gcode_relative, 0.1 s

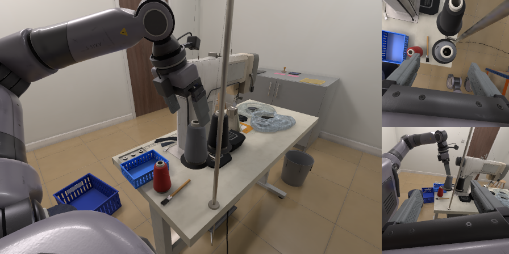R 326 -78 463, 11 99 -7, 93 -7 35, 94. L 402 371 352, 36 1 -93, 1 -100 0, 94. Camera 121 66 527, 61 64 -46, 72 -69 0

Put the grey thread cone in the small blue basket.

T2 G91 G1 X6.0 Y-0.5 Z-14.1 A0.0 B0.1 C1.3 S94.0
